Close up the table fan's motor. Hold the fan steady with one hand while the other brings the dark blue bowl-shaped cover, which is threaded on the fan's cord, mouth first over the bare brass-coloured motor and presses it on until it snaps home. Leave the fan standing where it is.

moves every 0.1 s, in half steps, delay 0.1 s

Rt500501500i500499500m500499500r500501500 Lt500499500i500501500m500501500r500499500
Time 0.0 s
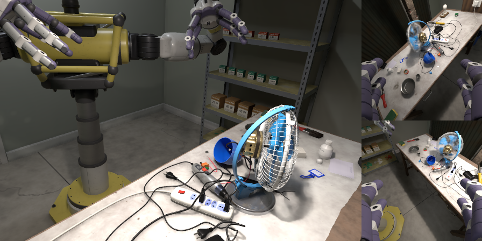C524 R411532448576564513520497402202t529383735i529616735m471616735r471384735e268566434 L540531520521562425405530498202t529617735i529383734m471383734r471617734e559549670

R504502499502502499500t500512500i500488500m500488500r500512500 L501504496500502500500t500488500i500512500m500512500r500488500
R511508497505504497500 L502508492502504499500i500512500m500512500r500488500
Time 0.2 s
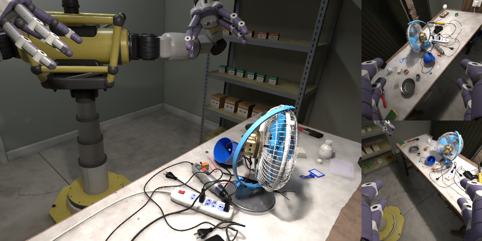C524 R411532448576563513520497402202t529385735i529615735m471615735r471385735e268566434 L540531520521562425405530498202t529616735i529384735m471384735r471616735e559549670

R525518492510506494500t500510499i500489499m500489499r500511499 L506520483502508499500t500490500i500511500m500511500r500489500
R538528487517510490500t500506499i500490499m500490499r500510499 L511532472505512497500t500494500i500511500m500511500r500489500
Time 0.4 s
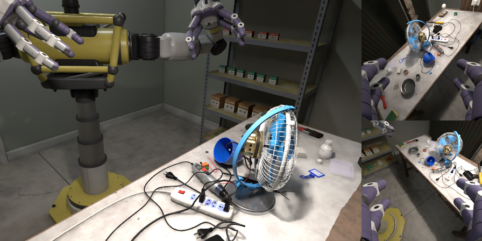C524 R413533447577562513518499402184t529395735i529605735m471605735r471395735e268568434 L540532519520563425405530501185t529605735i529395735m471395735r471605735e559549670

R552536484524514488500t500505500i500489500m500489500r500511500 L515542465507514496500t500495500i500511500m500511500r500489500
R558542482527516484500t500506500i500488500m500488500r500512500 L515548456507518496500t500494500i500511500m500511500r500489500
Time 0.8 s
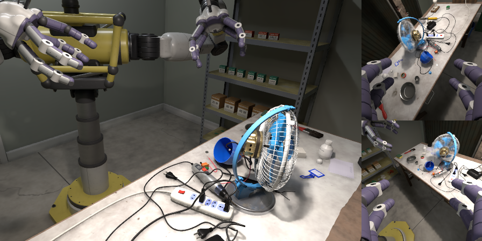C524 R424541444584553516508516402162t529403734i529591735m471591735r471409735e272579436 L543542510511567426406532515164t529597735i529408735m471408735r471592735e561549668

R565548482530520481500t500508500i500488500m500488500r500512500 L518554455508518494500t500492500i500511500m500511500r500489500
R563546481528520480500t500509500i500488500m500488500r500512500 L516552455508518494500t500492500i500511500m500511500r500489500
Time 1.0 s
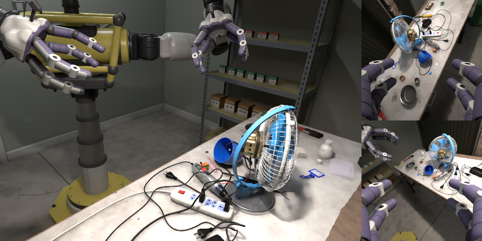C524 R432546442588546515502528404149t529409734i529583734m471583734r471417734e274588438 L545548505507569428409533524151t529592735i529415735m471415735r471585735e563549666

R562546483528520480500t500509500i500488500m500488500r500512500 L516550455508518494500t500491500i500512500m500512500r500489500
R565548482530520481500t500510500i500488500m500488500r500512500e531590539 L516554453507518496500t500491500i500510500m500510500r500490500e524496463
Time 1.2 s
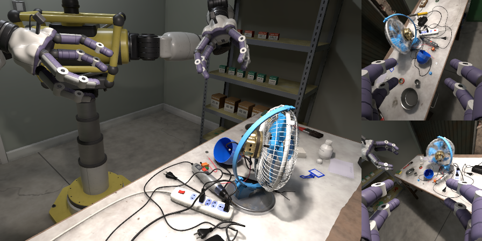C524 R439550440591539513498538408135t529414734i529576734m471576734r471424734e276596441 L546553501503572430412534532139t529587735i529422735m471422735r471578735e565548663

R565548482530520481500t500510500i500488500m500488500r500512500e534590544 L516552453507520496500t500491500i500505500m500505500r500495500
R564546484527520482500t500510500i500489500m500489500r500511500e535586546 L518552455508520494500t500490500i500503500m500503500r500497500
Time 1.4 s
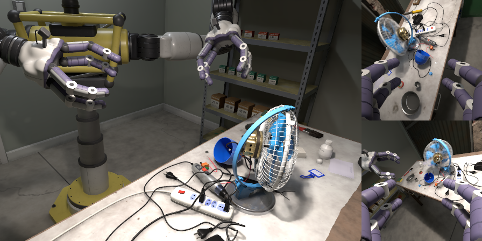C524 R448556437595530511493551415118t529422734i529566734m471566734r471434734e282609447 L548561494497574433416534541125t529579735i529429735m471429735r471571735e569547656

R562546483527522482500t500510500i500495500m500495500r500505500 L518552455508518494500t500497500i500501500m500501500r500499500
R562546483527522482500t500511500i500496500m500496500r500504500 L516552453508518494500t500496500i500513499m500513499r500487499
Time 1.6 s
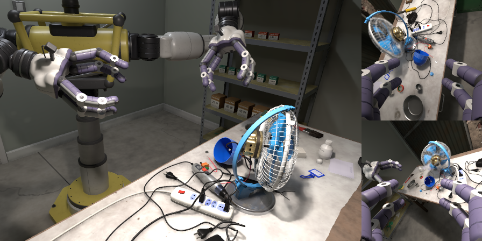C524 R455561435597523507491561421106t529429734i529561734m471561734r471439734e286617451 L550567489493577436420534549119t529574735i529430735m471430735r471571735e572546651

R566548484530522481500t500512500i500498500m500498500r500502500 L517552451508518494500t500496500i500501500m500501500r500499500
R566548484530520481500t500503500i500492500m500492500r500508500 L517554451508518494500i500498500m500498500
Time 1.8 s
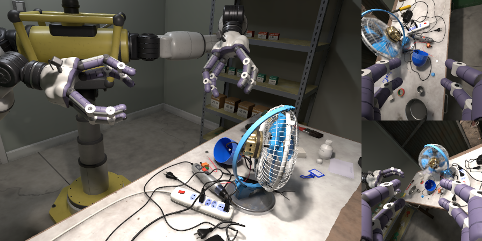C524 R461564434598519503489568427100t529435734i529560734m471560734r471440734e288621454 L551571485491578439424534555112t529574735i529436734m471436734r471565734e573545649

R564546486527520482500t500511499i500480497m500480497r500520497 L516552455508518494500
R564546484527522482500t500506499i500493499m500493499r500507499 L516552455508518494500
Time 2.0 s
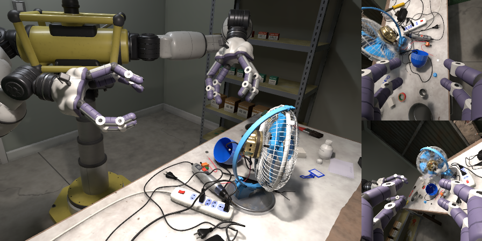C524 R468569432599512499490576436092t529438734i529556734m471556734r471444734e294629460 L553577480488581442429533562113t529571735i529432735m471432735r471568735e576545642

R562544485527522484500t500501501i500507501m500507501r500493501 L518552453508518494500
R557540488524520486500t500496501i500513502m500513502r500487502e571564585 L516552453508518492500
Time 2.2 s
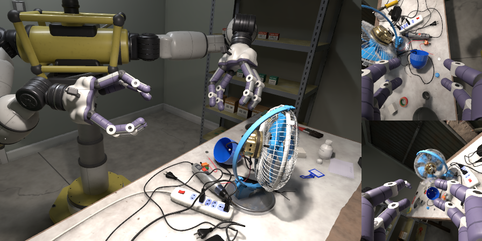C524 R475574430599507493490583445078t529445734i529548733m471548733r471452733e301636467 L554583475485583446434532568114t529570735i529431735m471431735r471569735e579544636

R544530489520516489500 L515548456508516494500
R531522492515512491500 L512546460506516493500
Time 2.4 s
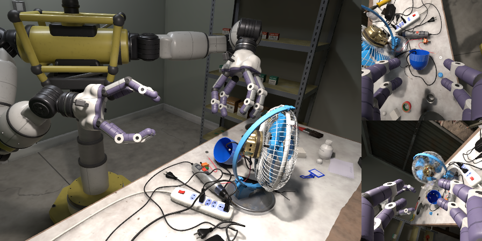C524 R481577428599503487491588454091t529441735i529558735m471558735r471442735e308642475 L556589470482585450441531574114t529570735i529431735m471431735r471569735e581544628

R515512498507508496500 L510532470503512495500
L505520481503506497500
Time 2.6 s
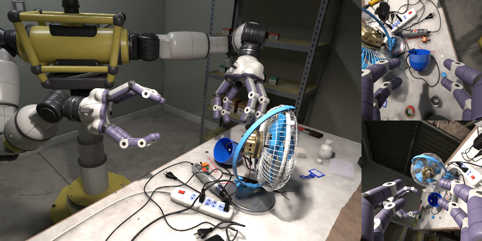C524 R484579427599501484492591458093t529441735i529559735m471559735r471441735e312645481 L557593466480586454446530579114t529570735i529431735m471431735r471569735e583544622

R500500500 L504510491
hold
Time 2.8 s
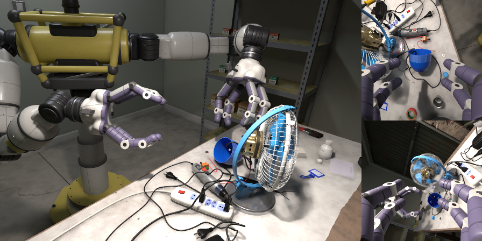C524 R484580427599501483492591459093t529441735i529559735m471559735r471441735e314647483 L558595465480587455448529580114t529570735i529431735m471431735r471569735e584545618

hold
hold
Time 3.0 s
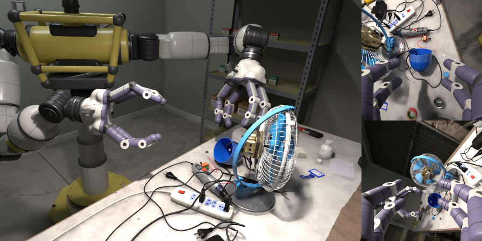C524 R484580427599501483492591459093t529441735i529559735m471559735r471441735e314646483 L558595465481587455447530580114t529570735i529431735m471431735r471569735e584545618

hold
L499506496
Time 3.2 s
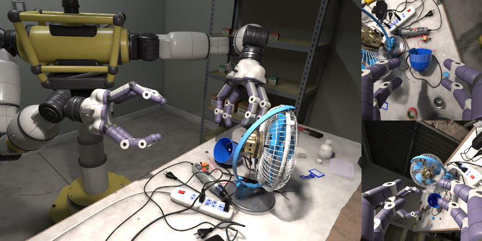C524 R484580427599501483492591459093t529441735i529559735m471559735r471441735e314646483 L558595465481587455447530580114t529570735i529431735m471431735r471569735e584545618

L500516492
L499534481
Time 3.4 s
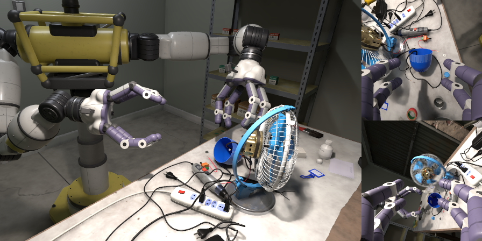C524 R484580427599501483492591459093t529441735i529559735m471559735r471441735e314647483 L558596464481587455447530580114t529570735i529431735m471431735r471569735e584545618

L498546475499500502500
L495556470
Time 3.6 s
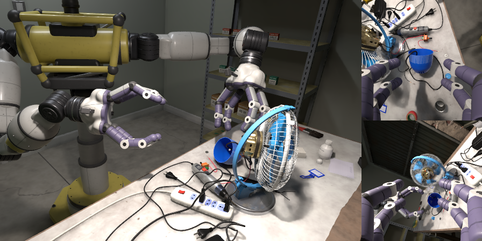C524 R484580427598501483492591459093t529441735i529559735m471559735r471441735e314647483 L558600462480587455447530580114t529570735i529431735m471431735r471569735e584545616

L492558467498498501500
L489556470
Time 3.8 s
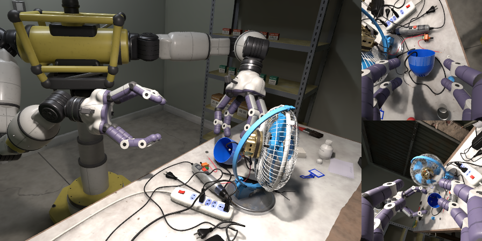C524 R484580427598501483492591459093t529441735i529559735m471559735r471441735e314647483 L557607458480587455447529580114t529570735i529431735m471431735r471569735e585546614

L490546477
L492536482
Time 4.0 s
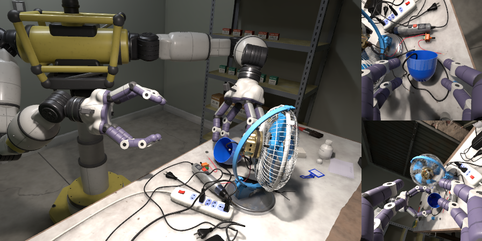C524 R484580427599501483492591459093t529441735i529559735m471559735r471441735e314647483 L556614454480587454446529579114t529570735i529431735m471431735r471569735e586547610

L493528486
L496520491
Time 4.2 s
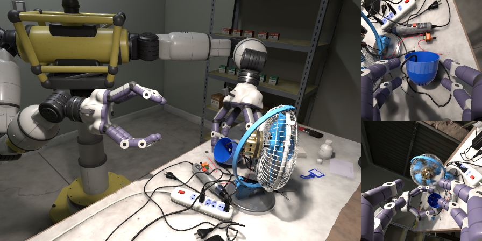C524 R484580427598501483492591459093t529441735i529559735m471559735r471441735e314647483 L555616453480587454446529579114t529570735i529431735m471431735r471569735e586547609

L496512493
hold
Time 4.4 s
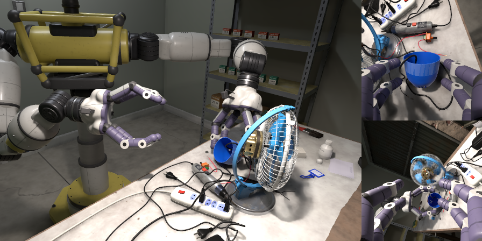C524 R484580427599501483492591459093t529441735i529559735m471559735r471441735e314647483 L555618452480586454446530579114t529570735i529431735m471431735r471569735e586547608

L498504499
L500504500r500501500
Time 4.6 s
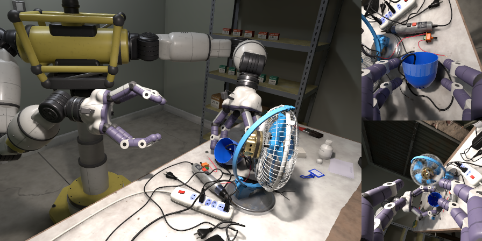C524 R484580427599501483492591459093t529441735i529559735m471559735r471441735e314647483 L555618452480587454446529579114t529570735i529431735m471431735r471569735e586547608

hold
Lt500495500i500506500m500506500r500494500
L500504500498502501500t500489500i500512500m500512500r500488500
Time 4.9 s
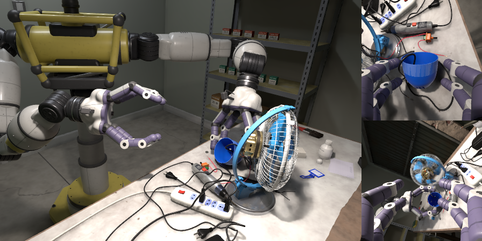C524 R484580427599501483492591459093t529441735i529559735m471559735r471441735e314647483 L555619452480587454446529579114t529570735i529431735m471431735r471569734e586547607

L502504499495502505500t500488500i500512500m500512500r500488500
L502502499494502507500t500488499i500512500m500512500r500488500
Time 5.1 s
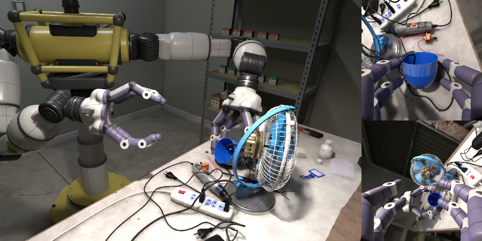C524 R484580427599501483492591459093t529441735i529559735m471559735r471441735e314647483 L555619452479586454447529579104t529565735i529436735m471436735r471564734e586547608

L502502501494502507500t500488499i500512500m500512500r500488500
L502502501494502507500t500501500i500499500m500512500r500488500
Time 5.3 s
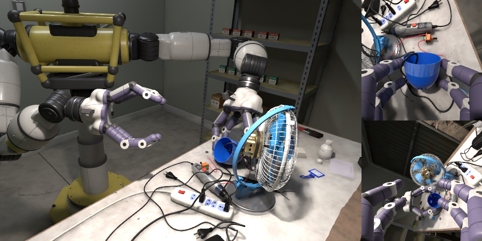C524 R484580427599501483492591459093t529441735i529559735m471559735r471441735e314647483 L555619452477585453447529579091t529558735i529442735m471443735r471556734e586547609

L502500501494502507500m500512500r500488500
Lm500512500r500488500
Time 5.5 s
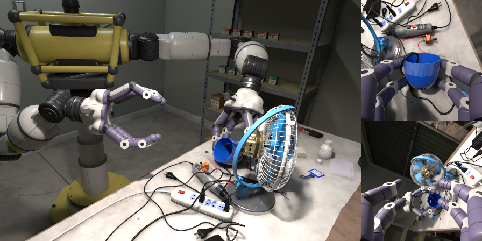C524 R484580427599501483492591459093t529441735i529559735m471559735r471441735e314647483 L555619452474583451446530579090t529557735i529442735m471451735r471548734e586547610

L500502500498502501500t500494499i500509499m500507499r500494499
Lt500482497i500526496m500522494r500478494
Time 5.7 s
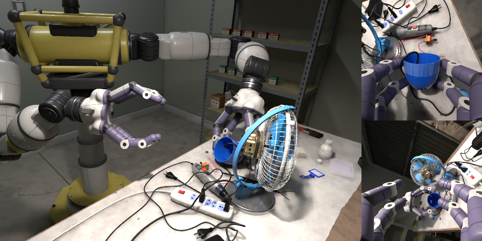C524 R484580427599501483492591459093t529441735i529559735m471559735r471441735e314646483 L555619452473582450446530579093t529559735i529441735m471453735r471546735e585547611

Lt500471493i500540490m500537487r500463487
L498494499502498501500t500468492i500544488m500542485r500459485
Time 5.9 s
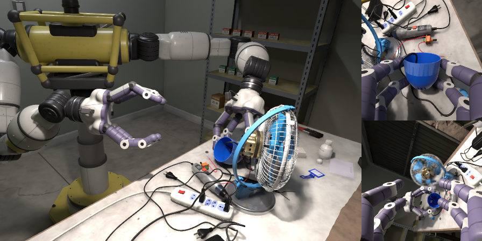C524 R484580427599501483492591459093t529441735i529559735m471559735r471441735e314646483 L555619452472582450447531579088t529557734i529443735m471454735r471544735e585547612

L496482499503498497500i500545488r500460486
L492462500507498489500
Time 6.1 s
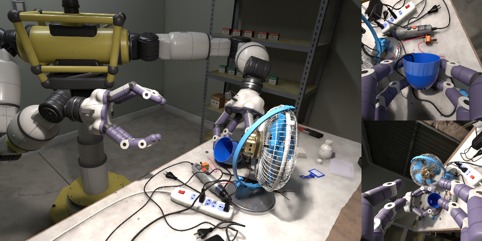C524 R484580427599501483492591459093t529441735i529559735m471559735r471441735e314647483 L555619451472582450446530579086t530555734i529443734m471456734r471542733e585547611

L486444496508496484500
L481424493511494480500
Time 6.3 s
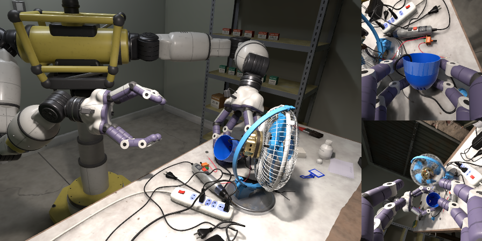C524 R484580427599501483492591459093t529441735i529559735m471559735r471441735e314647483 L554616452475584451447530579086t530555734i529443735m471456734r471542733e586547610

L476410490515494475500
Re502500501 L473402485518494472500e507498392
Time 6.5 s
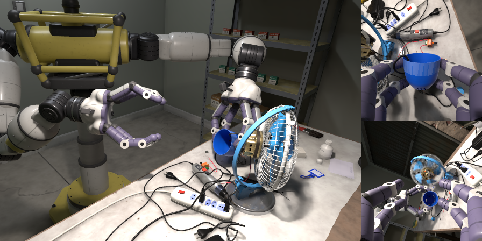C524 R484580427599501483492591459093t529441735i529559735m471559735r471441735e314647483 L553608451482587454447531579086t530555734i529443734m471456734r471542733e586547606

L470398482520492470500
L468390479521488468500
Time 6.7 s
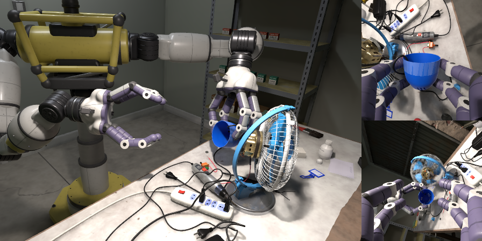C524 R484580427598501483492591459093t529441735i529559735m471559735r471441735e314647483 L550599450492591458448532580086t530555734i529443735m471456734r471542733e587547597

L468402479520486472500
L475434483515482483500
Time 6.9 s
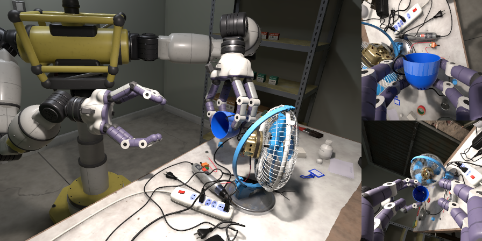C524 R484580427598501483492591459093t529441735i529559735m471559735r471441735e314647483 L547586449504593465449532579086t530555734i529443734m471456734r471542733e587545582

R502502501500500500500 L480458482510478494500
L482476483505472503500
